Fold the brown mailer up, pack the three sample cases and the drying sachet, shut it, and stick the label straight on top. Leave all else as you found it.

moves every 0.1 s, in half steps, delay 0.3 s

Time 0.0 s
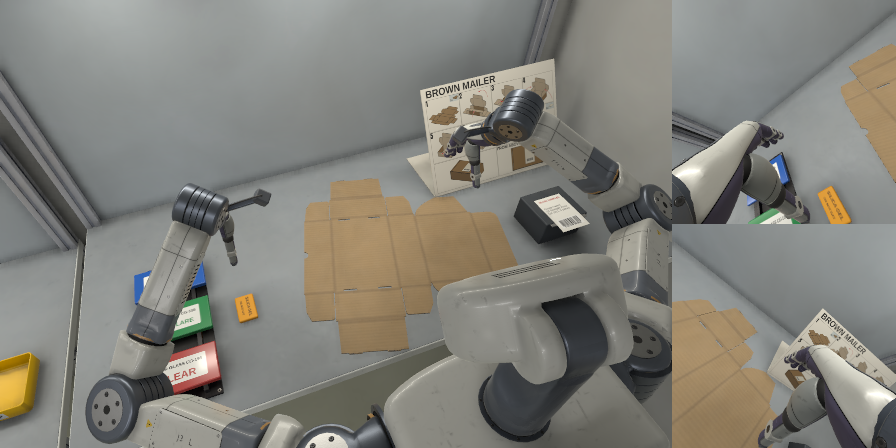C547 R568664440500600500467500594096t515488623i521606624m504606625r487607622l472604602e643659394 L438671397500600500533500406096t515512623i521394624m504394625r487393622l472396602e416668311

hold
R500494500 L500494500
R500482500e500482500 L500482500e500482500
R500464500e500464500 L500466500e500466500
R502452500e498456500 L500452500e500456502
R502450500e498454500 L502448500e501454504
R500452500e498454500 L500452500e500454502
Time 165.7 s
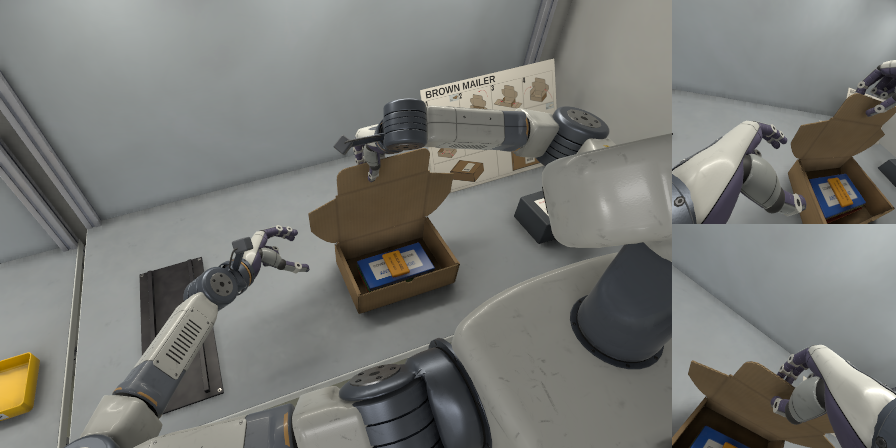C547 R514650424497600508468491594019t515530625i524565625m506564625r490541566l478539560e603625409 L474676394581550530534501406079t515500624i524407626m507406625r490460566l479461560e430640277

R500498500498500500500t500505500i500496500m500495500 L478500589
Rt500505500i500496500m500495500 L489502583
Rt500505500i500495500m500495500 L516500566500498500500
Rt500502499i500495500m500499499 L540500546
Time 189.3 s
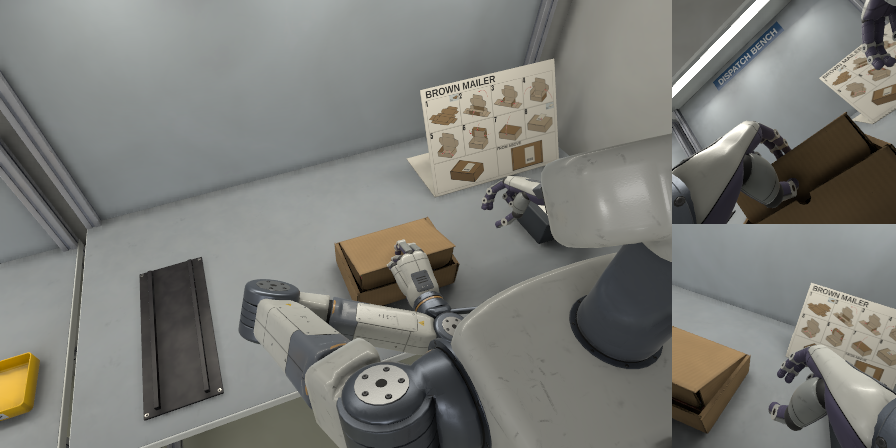C547 R585682420458591501471486595036t515521624i524572625m506573625r490540566l479539559e689650364 L532691394477566572520575437034t515479624i524430625m506430625r490458559l478459554e467663348

Li500501500
Rt500496501i500505502m500496498
Rt500486502i497516503m499483487
Rt500475501i494524501m499472467
Rt500472498i493526497m500477458
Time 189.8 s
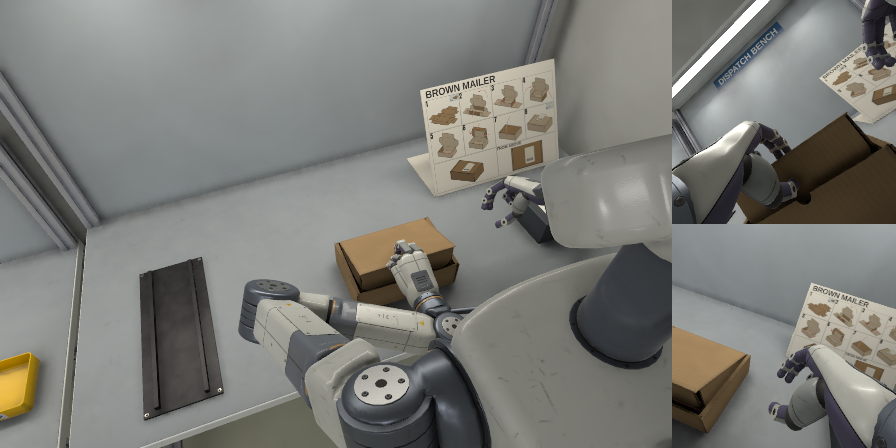C547 R585682420458591501471486595036t515521624i524572625m506573625r490540566l479539559e689650364 L532691394477566572520575437035t515479624i524430626m506430625r490459562l479460557e467663348

Rt500480497i494518496m501489465
Rm501497485
Rm501499494
Rm500500497
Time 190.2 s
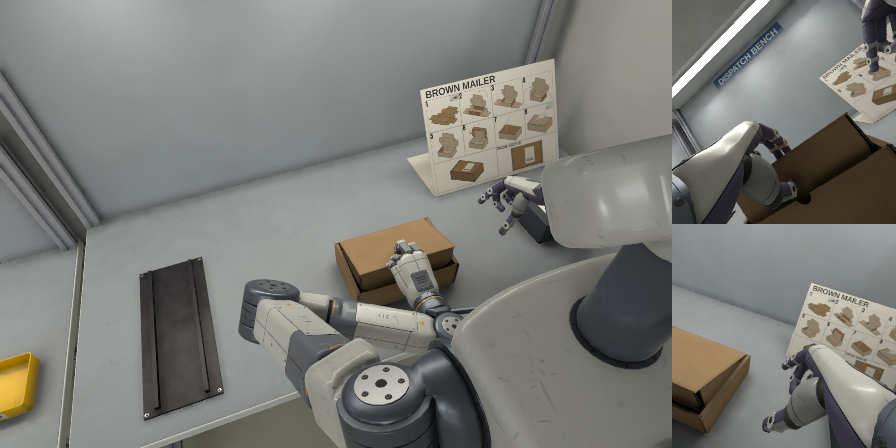C547 R585682420458591501471486595058t515498626i518597627m505545594r490540566l479539559e689650364 L532691394477566572520575437035t515480624i524430625m506430625r490459562l479460557e467663348

hold
hold
hold
R508500506509506496500t500508501i500495501 L499502502491498496500t500501501r500500501e492516483
R515498513519512492500t500516501i500488501 L500502500480498492500e487528470
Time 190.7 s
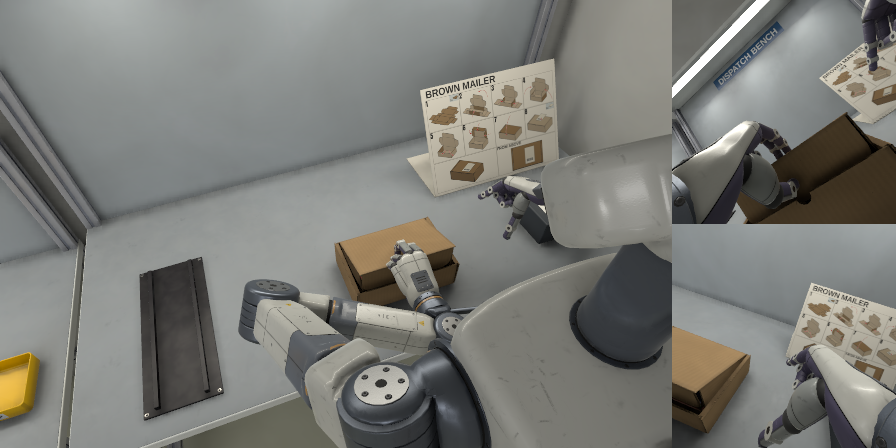C547 R585682420458591501471486595071t515488623i515604624m506543575r490540566l479539559e689650364 L532691394477566572520575437035t515480624i524430625m506430625r490459562l479460557e467663348

R520498516524516490500t500515501i500488501 L500500498473500492500l500500501e489528470
R522498522528518489500t500513500i500492499 L500500498471500490500r500500501e492522473
R521500526528520487500t500513500i500491499 L500500498469500489500
R521502528528520487500t500514500i500489500 L501500496469500489500i500501500
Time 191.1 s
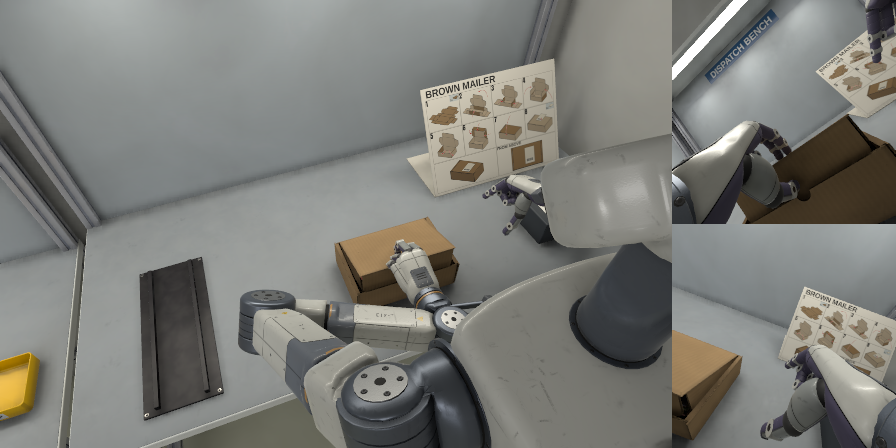C547 R588682422462592511476478595055t515499624i515594626m506543575r490540566l479539559e690651363 L532692393479574564523568430037t515482624i524430625m506430625r490459563l479460557e466666345

R521504526530518487500t500513500i500488500 L503502493473500490500t500498500i500498500m501498500r500500502l500500501
R522502522530518487500t500510500i500488500 L503504493475500491500
R523500517528520489500t500508500i500488500 L504506493478500493500
R527498512528520489500t500501500i500495500 L504508493478500493500
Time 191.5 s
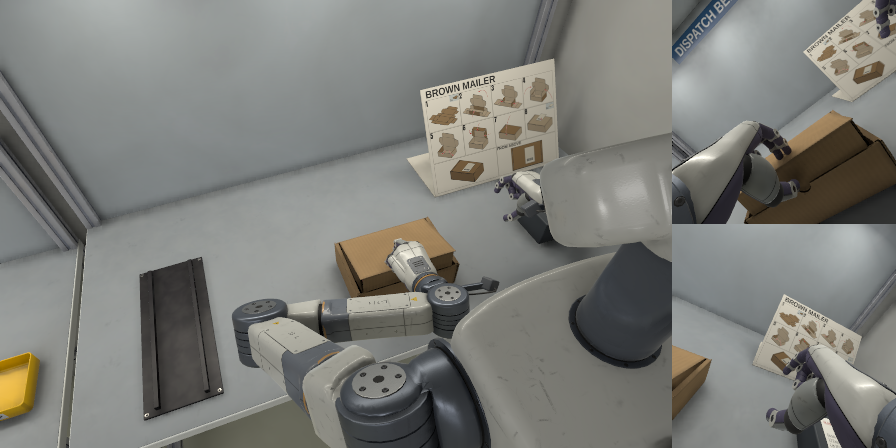C547 R593682428474590536487460591033t515515624i515582625m506543575r490540566l479539559e688657361 L533692392485588546528548417037t515481625i524429626m506428625r490459564l478460558e464669341

R545500506530516489500t502516496i502483496m500500498r500500498l500500498 L503512495478500493500l501501501e499498502
R561502498531510491500t500503500i500496500m500501500r500501500l500499500e541458464 L500516498480500494500m500503500e493488506
R573504487523500494500t501513497i501486497m500500499r500500499l500500499 L500516500485500495500e493490504
R577506480516494496500t499495501i499505501m500500501r500500501l500500501 L500518500488500495500m499504499
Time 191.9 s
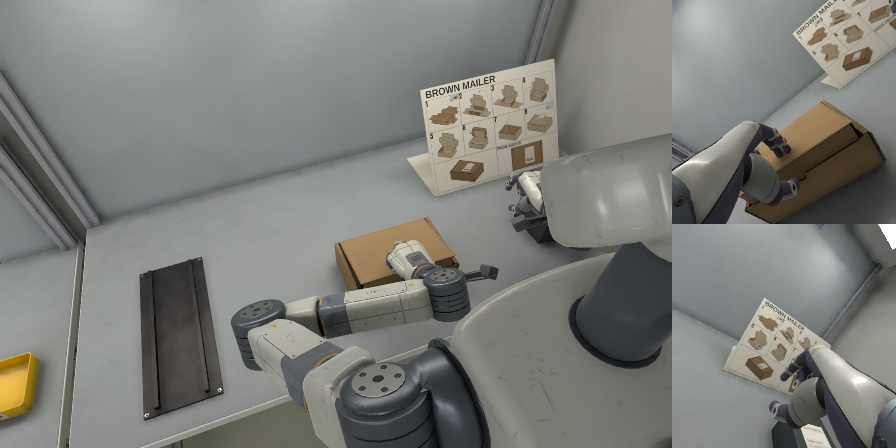C547 R599681432488582557494442582019t515523624i515571625m506543574r490540566l479539559e685664358 L534694390490595530530531410038t515479625i524427626m507425626r490459566l478460559e464670341

R571506477510490498500t499496501i499504501 L500518500491500496500m499504499
R556502475506488501500e502302559 L498516500493500497500m499504499
R545498473504488501500t500497501e473328568 L499516502
R547496474504492501500e468370547 L499516502
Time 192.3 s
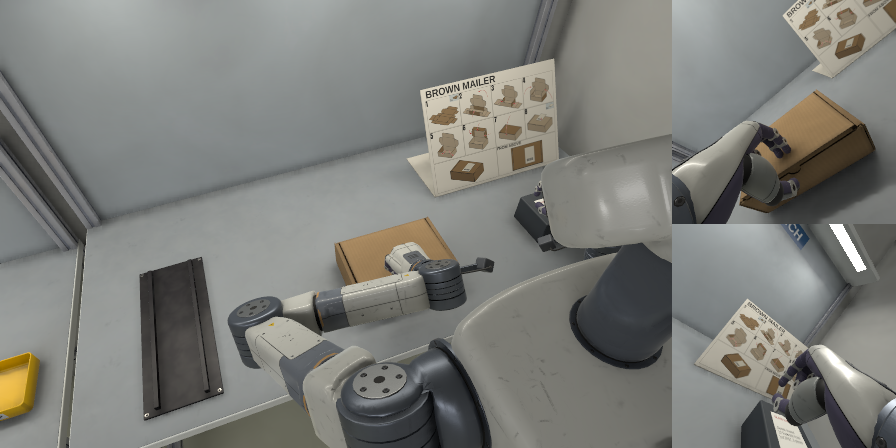C547 R616682429491572569492431571007t515531623i516562624m506543574r490540565l479539559e696645352 L534697389494598519531520407037t515479625i524427625m506426625r490459566l479461560e463668341

R560494465504492501500e462392532 L500512500498500500500
R578492455506488501500e458398524
R582492454507484503500e464420515
R577496461507484503500e475454508 Lm501501501
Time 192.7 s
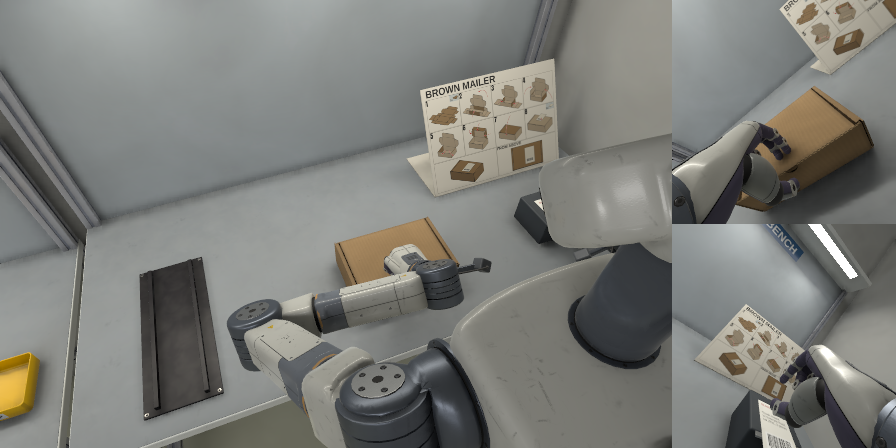C547 R626682423484569571486428567014t515526624i515567625m506543574r490540566l479539559e694609363 L534699390495598518531519407036t515479625i524428625m506429624r490459566l479461560e463669340

R556500475504490501500 Lm501500501
R526502490 Li500501500
Li499501500
hold
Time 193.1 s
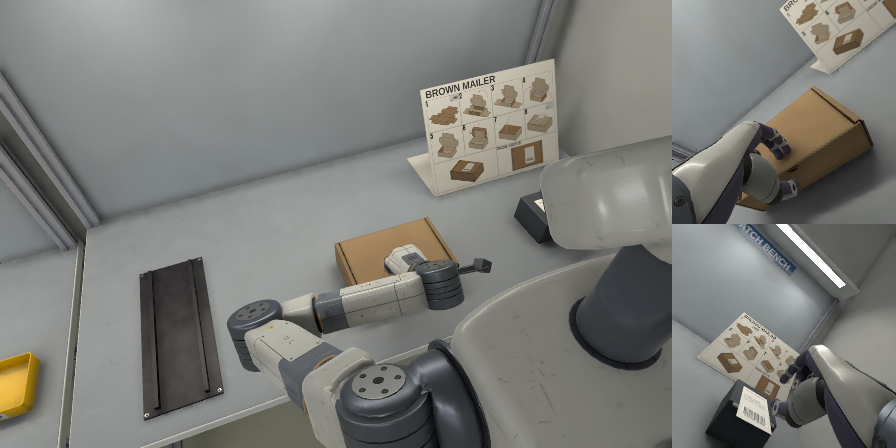C547 R642680413475565572479424562014t515526624i515567625m506543574r490540566l479539559e686592367 L534699389494598518531519407036t515479625i524427625m506429625r490459566l479461560e463669340

R500500502 Lm500499502
R499516504504500501500 L500498500
R496544511509500502500 L498472500
R495572515514500505500 L493454504498506500500
R496584517516500507500 L487454507498518500500m500500499
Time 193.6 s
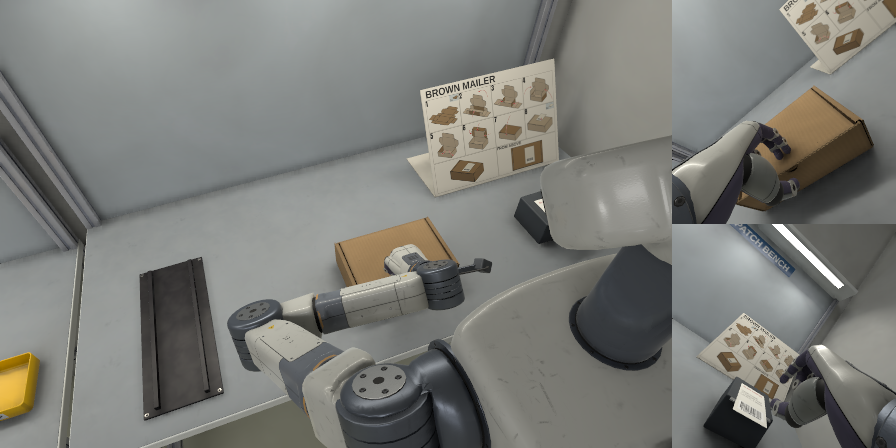C547 R643680413474565572479424561014t515526624i515567625m506543574r490540566l479539559e685591367 L534699389494598518531519407036t515479625i524427625m506429625r490459566l479461560e463669341

R494576520514502505500 L477468507496528501500e448456481
R490552527509500504500 L471484507496534501500i501499500
R487530532507500503500 L467492510496536501500
R488512529504500501500 L467494510496536501500
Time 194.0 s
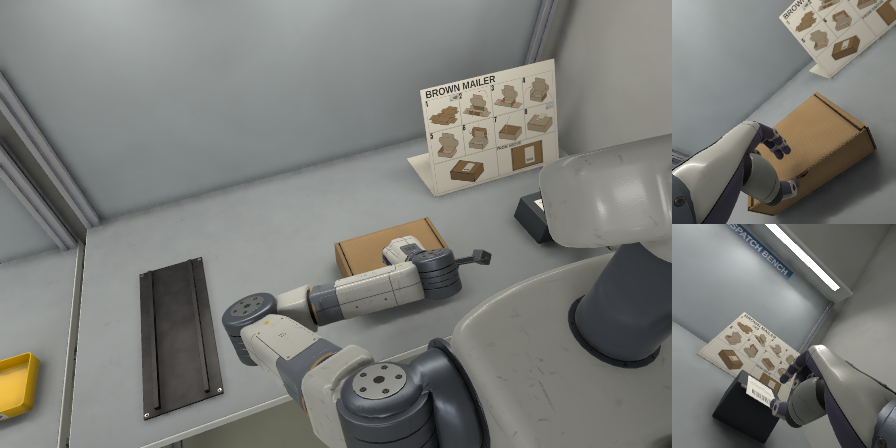C547 R642693416472557577481418554014t515526624i515567625m506543574r490540566l479539559e695613361 L532692390495599516524517405036t515479625i523428625m506428626r491459566l479461560e460665341

R490506527 L469494509496536501500
R490504529502500501500 L469492509496536501500
R493502522 L477494507496526501500
R496500511502500500500 L489498505498512500500
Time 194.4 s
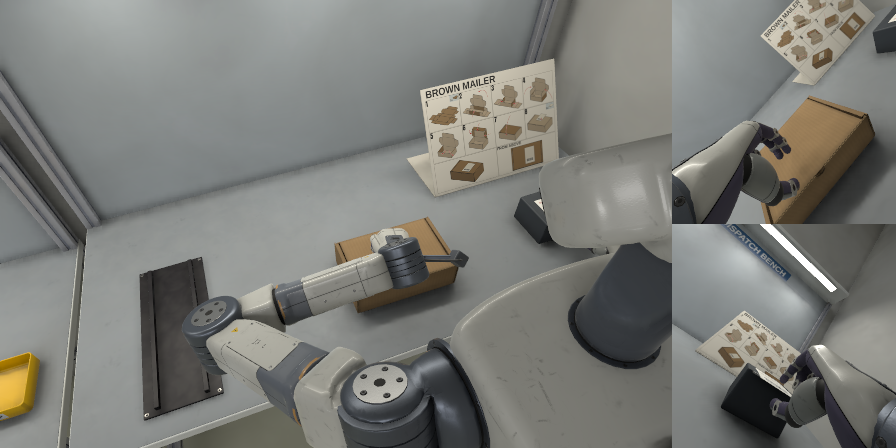C547 R640701422472552581483414549014t515526624i515567625m506543574r490540566l479539559e698629355 L526690392498599514499514401037t515479625i524427625m506428625r491459566l479461560e448657333

hold
hold
hold
hold
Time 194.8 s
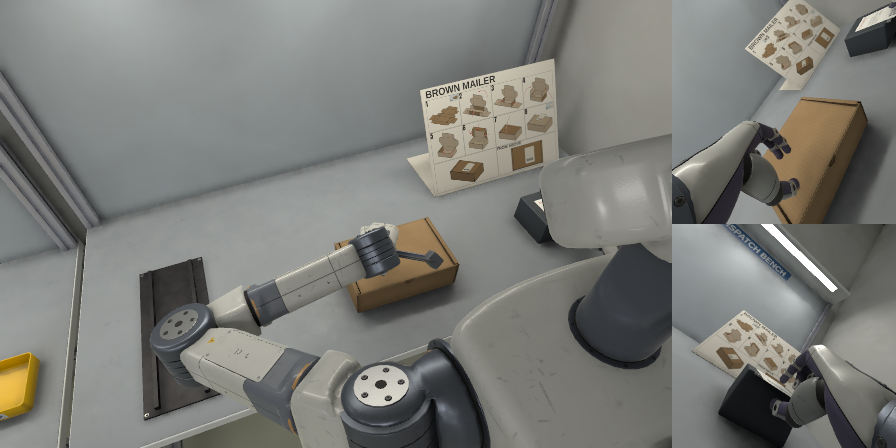C547 R639701427471551581483414548014t515526624i515567625m506543574r490540566l479539559e698632353 L521688393499599512480512403037t515479625i524427625m506428625r491459566l479461560e442651327

hold
R501500496 L500500498
R501500494
hold
hold
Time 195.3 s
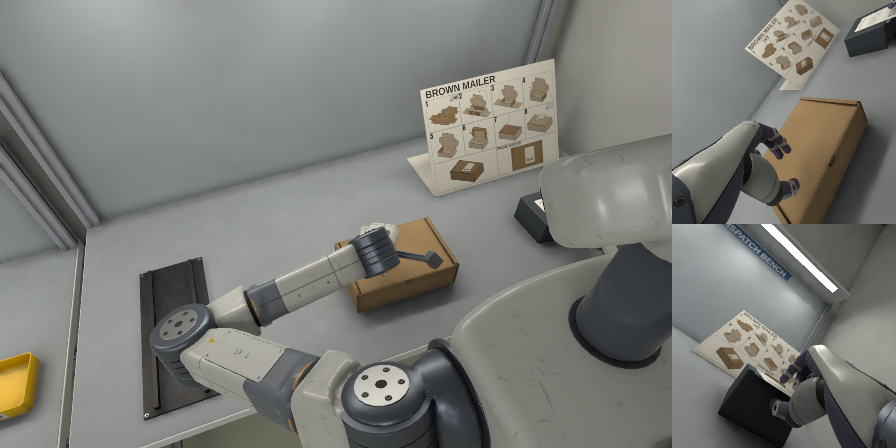C547 R639701427471550581483414548014t515526624i515567625m506543574r490540566l479539559e698632353 L521688393499599512480512403037t515479625i524427625m506428625r491459566l479461560e442651327

Rt500502500i500499500 L498500500500502500500
Rt500506500i500495500 L489498505498514500500
L479496507499524502500
Rt500505500i500495500 L473494508497532503500
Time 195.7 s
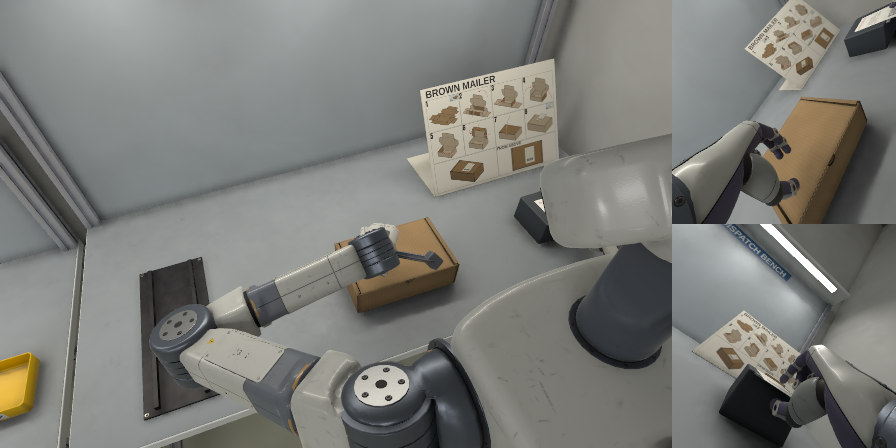C547 R639701426471550582483414548014t515526624i515567625m506543574r490540566l479539559e698632354 L521688393499599512480512403037t515479625i524427625m506428625r490459566l479461560e441651327

Rt500504500i500495500 L471494509496536501500
Rt500504500i501495500 L470494511496536501500
Rt500504500i501494500 L467494510496536501500e483462481
Rt500505500i501494500 L467492510496536501500
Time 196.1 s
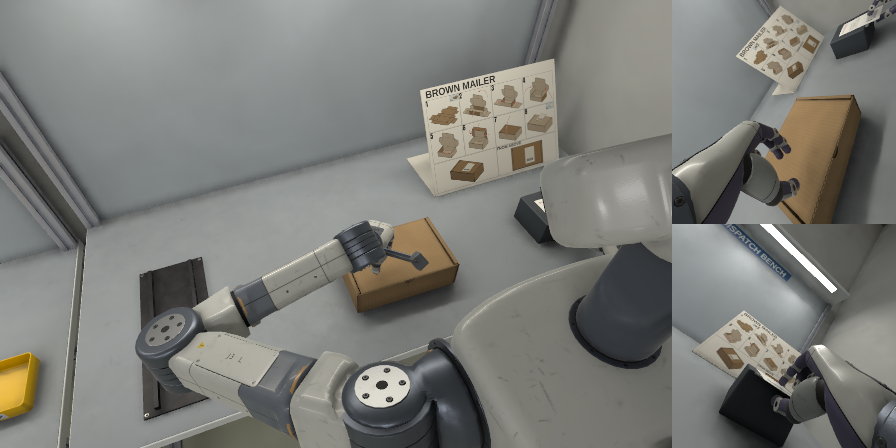C547 R639701426471550581483414548006t515532624i515562626m506543574r490540566l479539559e698632353 L518688394499599511464510407037t515479625i524427625m506428625r491459566l479461560e438647323

Rt500505500i500499500 L470492511496538501500
R500500500t500505500 L472494511496538501500
Rt500505500 L472494511497536503500
Rt500503498i501493498 L470492511497536503500
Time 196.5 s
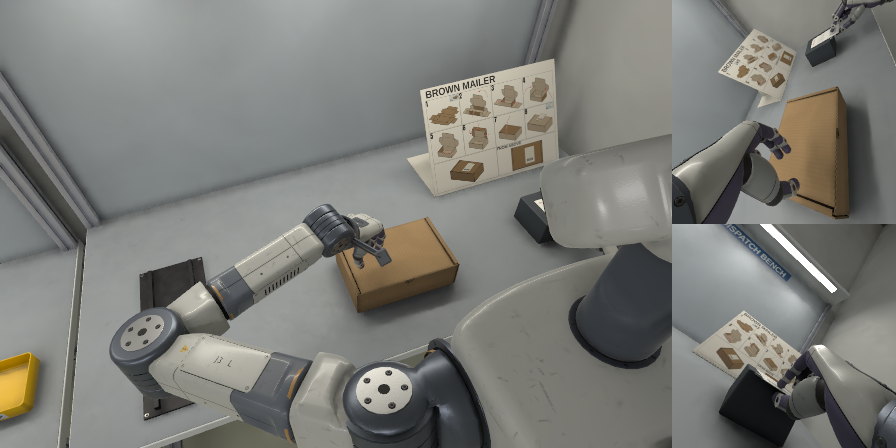C547 R639701426471550582483414547000t515537624i516557626m506543574r490540566l479539559e698632354 L511686396501600508441507420037t515479625i524427625m506428625r491459566l479461560e434639318

R500498502t501508497i502487496m500500498r500500498l500500498 L470494511494538501500
R500482502t501511495i503482494m500500497r500500497l501500497 L469496509494538501500
R501464498t501512495m500500497 L471494509497538503500
R502446489m500500497r500500497l501501497 L475494508497532503500
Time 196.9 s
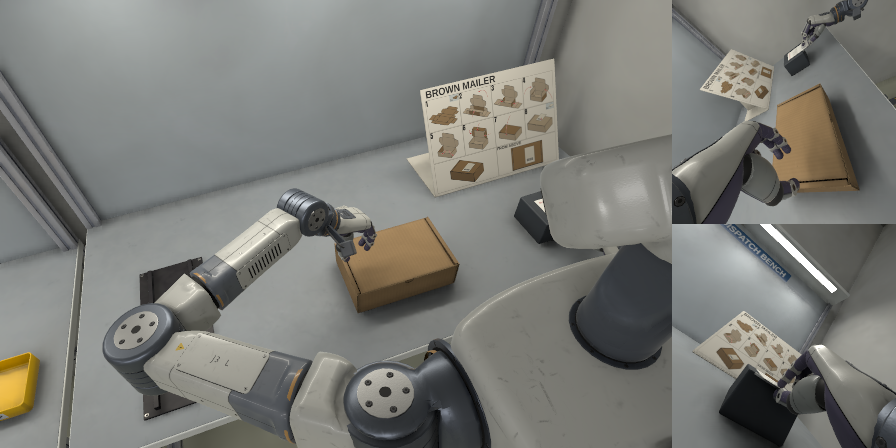C547 R639701426471550582483414548000t515541625i516558626m506543574r490540566l479539559e698632354 L504685399501600505421504439037t515479625i524427625m506428625r490459566l479461560e434637319

R504434483m500500497r500500497 L479494507497526503500
R508424480m500500497l500500498 L486498503498516500500
R503418477m500500497r500500497l500500498 L496500501500506500500
R478424474m500500497l500500498e469414526
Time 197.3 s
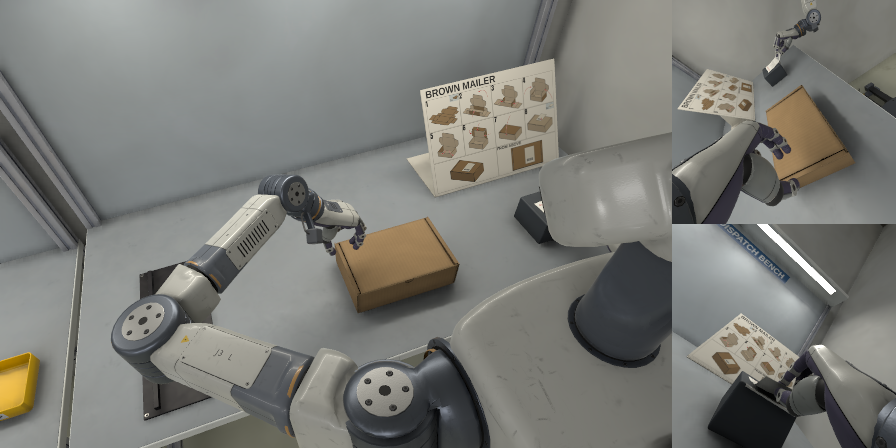C547 R639694425471550581483414548000t516543623i518553625m506543571r490540563l479539556e697623357 L498684401501600501407501462037t515479625i524427625m506428625r491459566l479461560e435637323

R450438473e477452516
R423466477m500500497r500501498l500501498 L500500500
R404492486
R399514497
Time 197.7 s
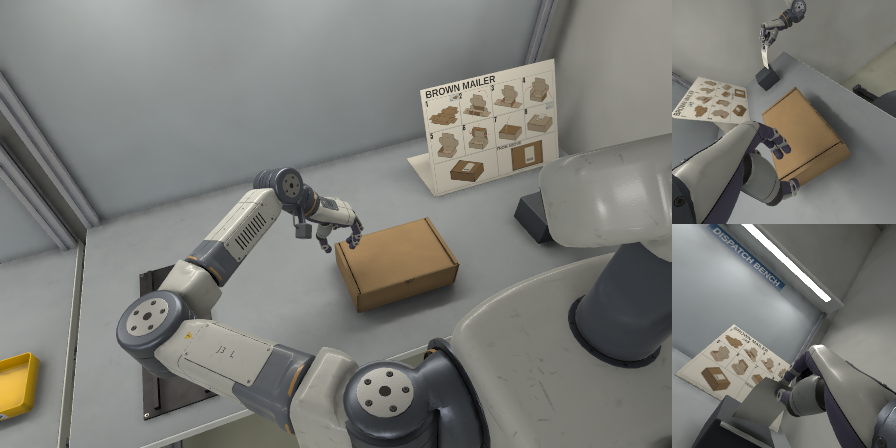C547 R639679421471551581483414548000t515543623i518553625m506543567r490540560l479540554e691602364 L497683401500600500405500469037t515479625i524427625m506428625r490459566l479461560e436637324

R400524505500500500500t502510497m500501498r500501499l500501499
R400526505500502500500
R397518500
R392512495t502510496m500501500r499501499
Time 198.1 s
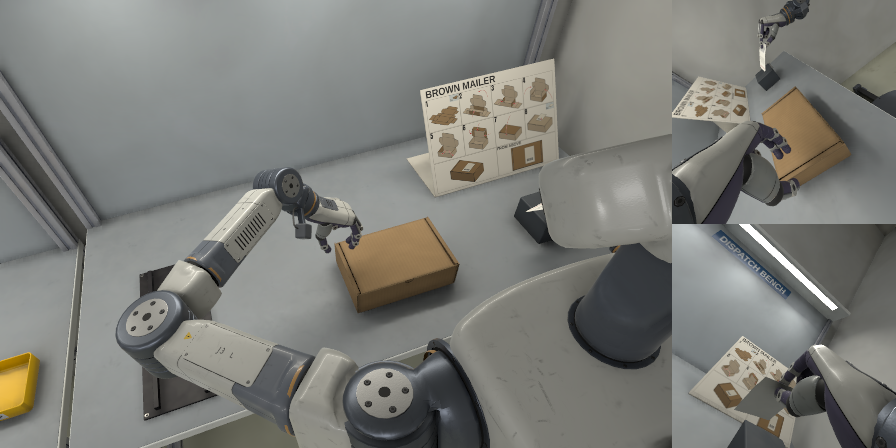C547 R619674417472551581483414548000t515543623i518553625m506543564r490541557l478541552e696614361 L496683401500600500405500469037t515479625i524427625m506428625r491459566l479461560e436637324

R391506489e429662478
R391498483e414638494
R392490478500498502500e403622500
R397482473e398604504
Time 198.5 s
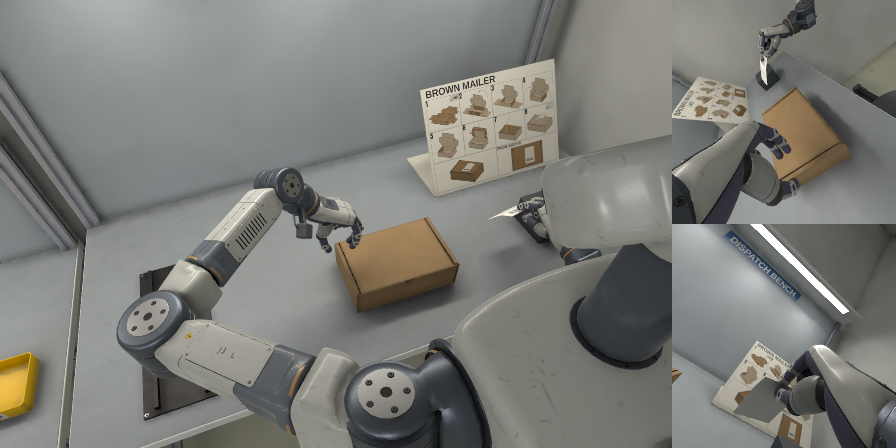C547 R597678417473551582484414548000t516543623i518553625m506545563r490542557l478542551e693658347 L497683401500600500405500469037t515479625i524427625m506428625r490459566l479461560e436637324

R398478469e390590505
R396480469e382580505
R398490477500500500500e382564505
R395496482e380552504
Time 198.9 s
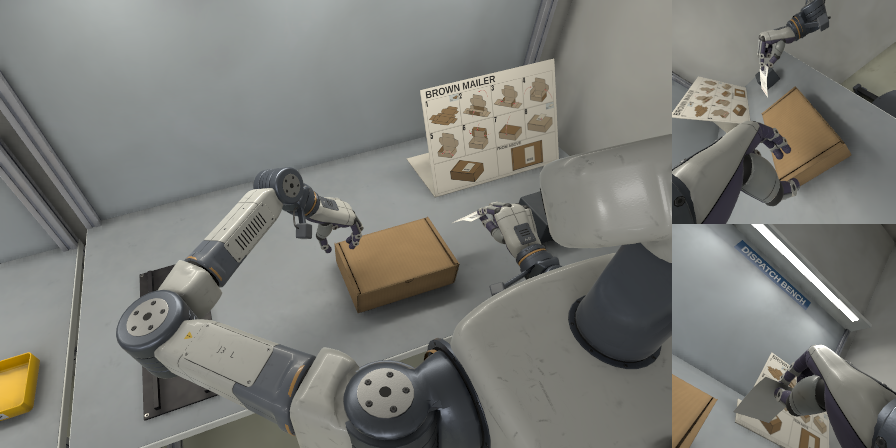C547 R574676413473551582484414548000t516543623i518553625m506545563r490542556l478542551e673685347 L497683401500600500405500469037t515479625i524427625m506428625r490459566l479461560e436637324

R395500484e384540503
R404502486e396528502
R422500490
R453500493
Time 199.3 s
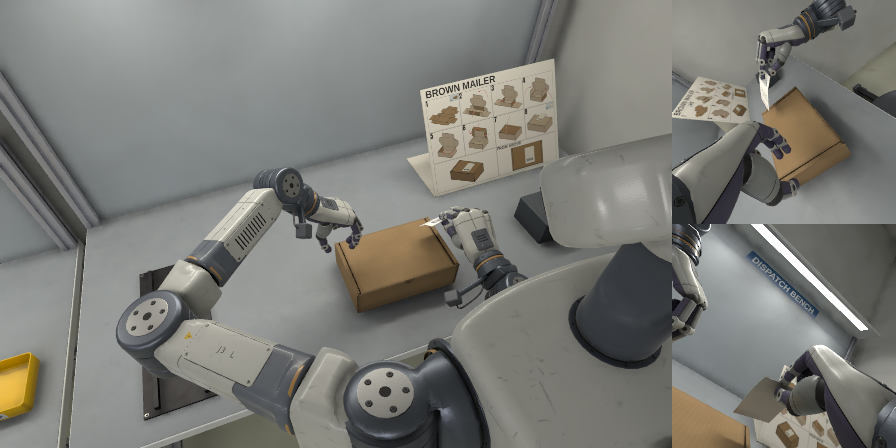C547 R551673408473551582484414548000t516543623i518553625m506545563r490542556l478542551e646700348 L497683401500600500405500469037t515479625i524427625m506428625r491459566l479461560e436637324

R483500498
R500500500
hold
hold
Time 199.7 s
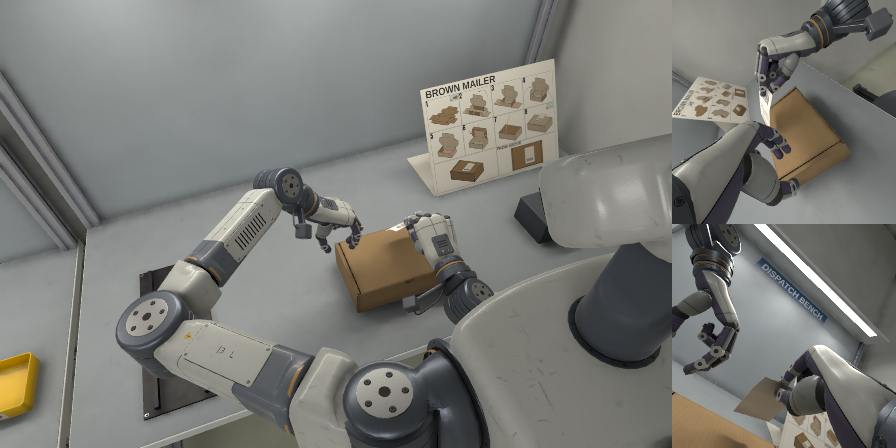C547 R534674406473551582484414548000t516543623i518553625m506545563r490542556l478542551e628704348 L496683401500600500405500469037t515479625i524427625m506428625r491459566l479461560e436637324

hold
R499510502497506505500
R497518505496510511500
R496522507495512514500t503510496r500501499
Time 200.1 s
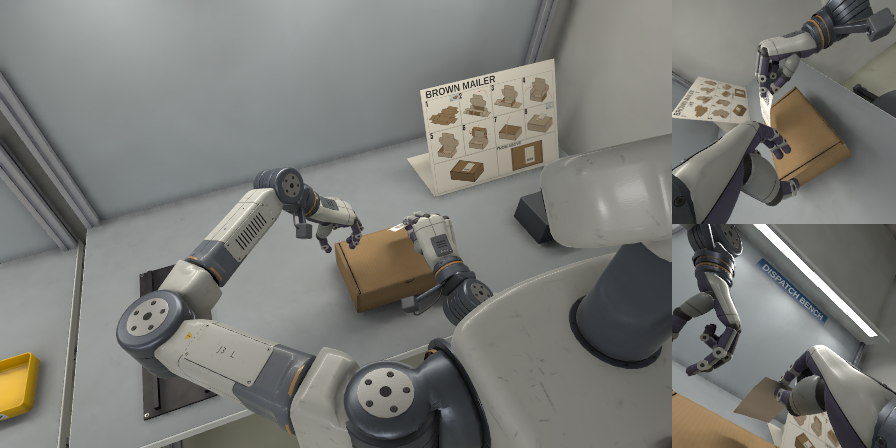C547 R534674406473551582484414548000t516543623i518553625m506545563r490542556l478542551e628704348 L497683401500600500405500469037t515479625i524427625m506428625r491459566l479461560e436637324

R496522507495510514500
R497524503496508511500
R500526500497506507500 L505502503
R503528493 L529508512
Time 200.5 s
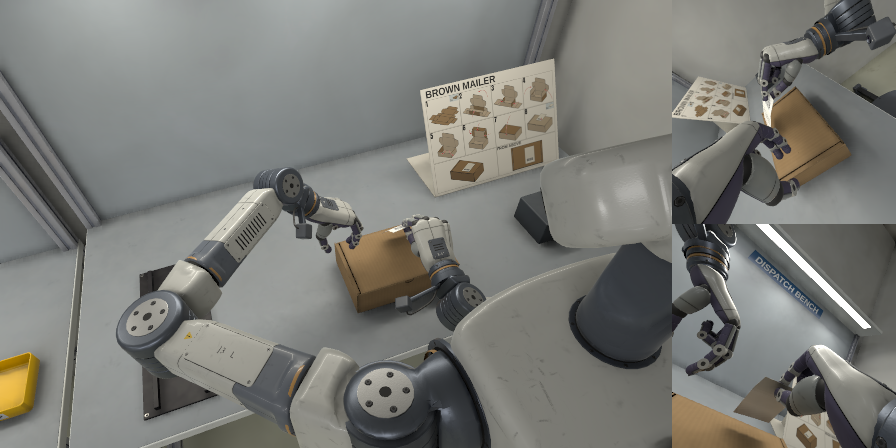C547 R534677407474551582493414551000t516543623i518553625m506545563r490542556l478542551e625705345 L497683401500600500405500469037t515479625i524427625m506428625r491459566l479461560e436637324

R505530485 L558516521
R508532480 L574520528e528506551
R509532479 L579520531
R508534480e519498492 L581518530
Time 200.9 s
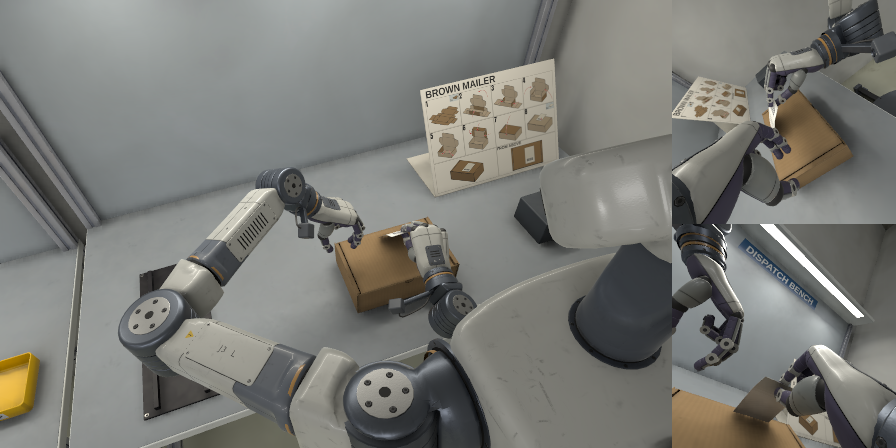C547 R533682406475551582500415553000t516543623i518553625m506545563r490543556l478542551e624706342 L499684402500600500405500469037t515479625i524427625m506428625r491459566l479461560e437638326

R506536482 L583520530500500500500
R505538486 L581522530
R504536489 L574524528
R503522493 L548528520
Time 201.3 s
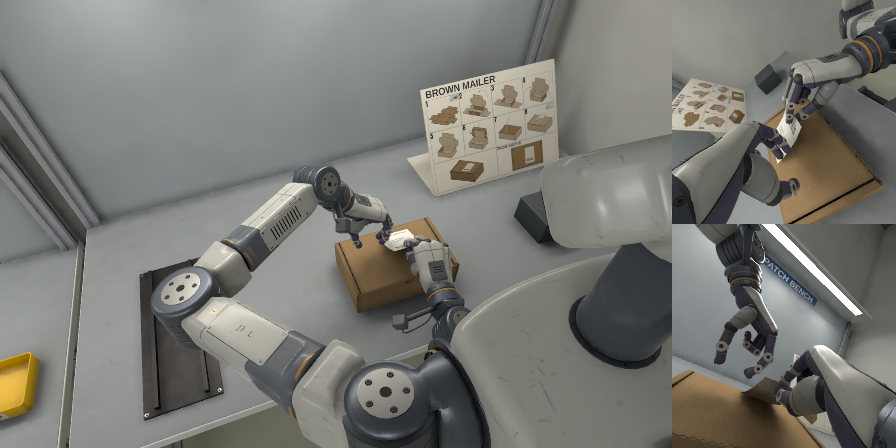C547 R535689402475551582500415553000t516543623i518553625m506545563r490543556l478542551e628706339 L516688408500600500405500469037t515479625i524427625m506428625r491459566l479461560e445640338

L520534508
L504534501
L500530498e502508500
L500520498
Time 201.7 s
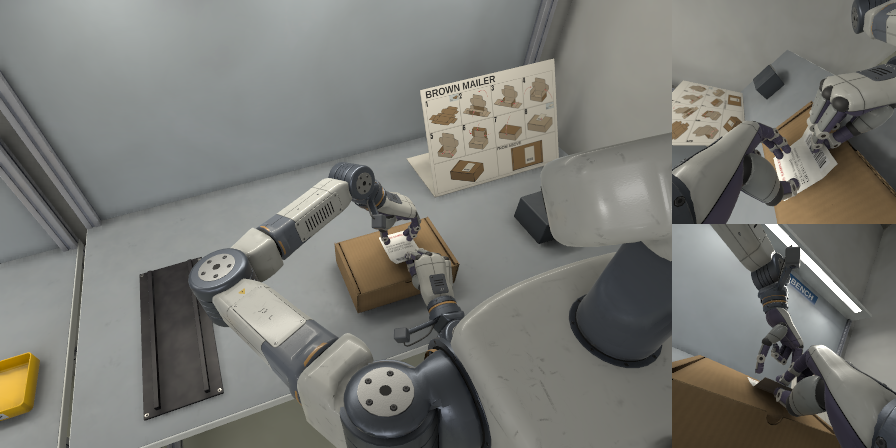C547 R536696400475551582500415553000t516542623i518553625m506545563r490543556l478542551e630706337 L531693414500600500405500469037t515479625i524427625m506428625r490459566l479461560e454643347

hold
Lm500499500
L498518499t500498500i499499501
R500498498t503508497i501490496
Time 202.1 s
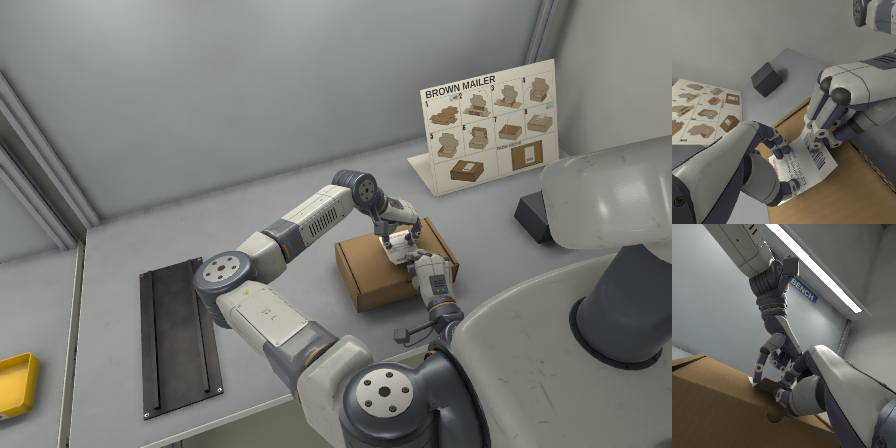C547 R536696400475551582500415553000t516542623i518552625m506545563r490543556l478542551e630706337 L532697414500600500405500469037t515480625i524428625m506428625r490459566l479461560e455644348

Rt501503499i500497499
Rt500499500i500501500
Rt500497500i500503500 Lt500497499
Rt500495500i500505500
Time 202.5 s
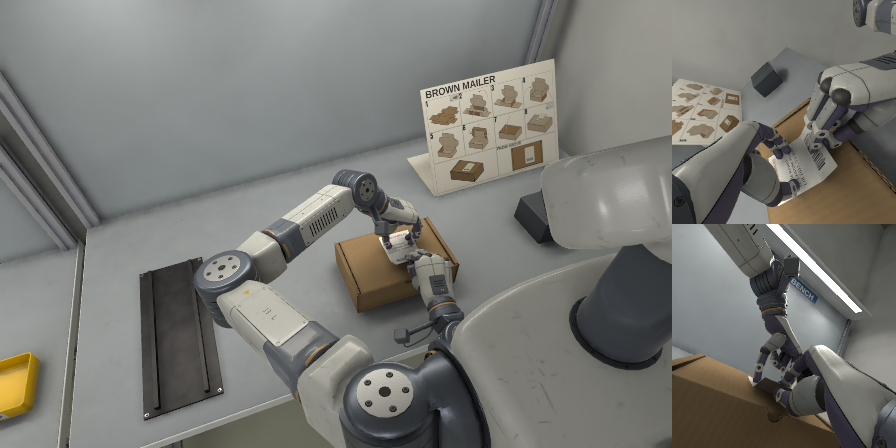C547 R536697400475551582500415553000t516542623i518552625m506545563r490543556l478542551e630706337 L532697414500600500405500469037t515480625i524428625m506427625r490459566l479461560e455644348

Rt500494500i499507500m500498503r500498504l500498504
Rt500494500m500499504r500499504l500499503 Lt500496500i500498501
Rt500495500i499504500m500499507r500498507l501498506
Rt500495500i499502500m500500504l501500503 Li500497500
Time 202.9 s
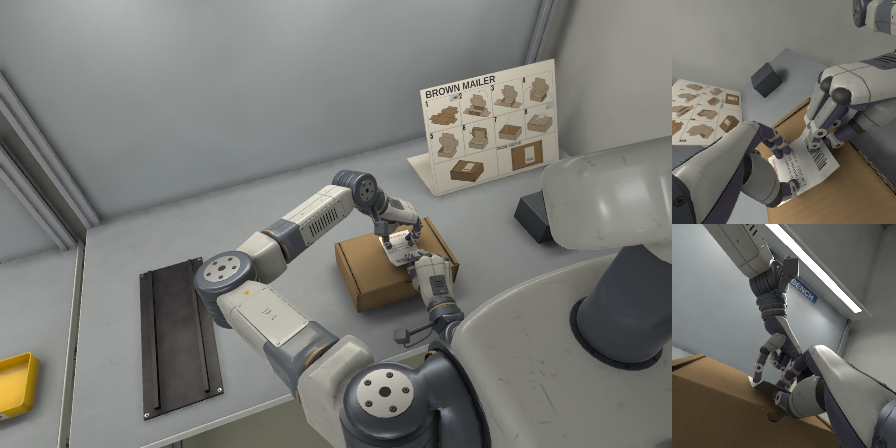C547 R536696399475551582500415553000t516537624i518555625m506545563r490543556l478542551e630706337 L532697414500600500405500469037t515480624i523429625m506427625r490459566l479461560e455645348

Ri499501500r500500504l500500503 Lt501496500
Rt500495501m500500502r500500502l500500502
R501498494t499495501r500500502 Lm500501501
R503496487m500500502
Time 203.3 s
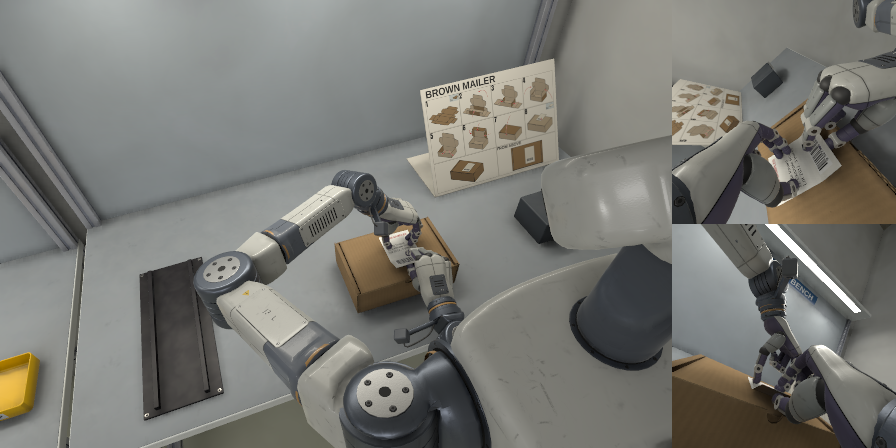C547 R536696399475551583500415552004t515533624i516561625m506544569r490541562l479540556e630706337 L532697414501600500405501469037t515480624i523428626m506427625r490459566l479461560e455645348

R506496480t499496501m500500502r500500502l501500501
R508496473m500500502 Li501499501
R509494467m500500502
R509496467t498499500m500500502 Lt498497500
